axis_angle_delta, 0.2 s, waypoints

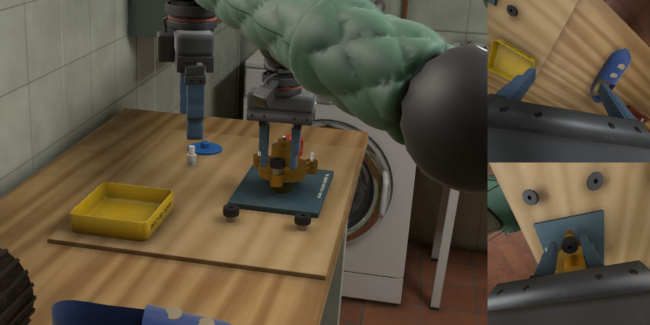R 590 -307 97, 0 0 -100, 95 -32 0, 40. L 764 -57 248, 0 0 -100, 0 100 0, 110. Camera 854 987 553, -15 -93 -33, -99 14 4

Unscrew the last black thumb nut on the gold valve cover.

right position: 0.0 0.0 0.0; rotation: 0.44 0.90 -0.08 0.1; gripper: 0.0
left position: 0.1 0.0 0.0
